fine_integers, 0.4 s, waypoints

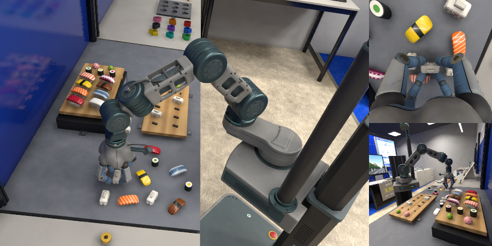R 384 460 841, 0 0 -100, 6 100 0, 39, tips 0 -29 158, 28 0 158, 0 29 158, -30 0 158. Base. Camera -125 830 1660, 44 -60 -67, -72 -68 13
38380,46039,84147,924,31399,5,3871,0,-2901,15762,2845,0,15763,0,2871,15770,-2984,0,15761,0,0,0

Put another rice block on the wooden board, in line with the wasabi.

40337,37875,87533,-3127,31228,55,2044,0,-2009,15444,1736,0,15263,0,1747,15253,-1685,0,15249,1,0,-2
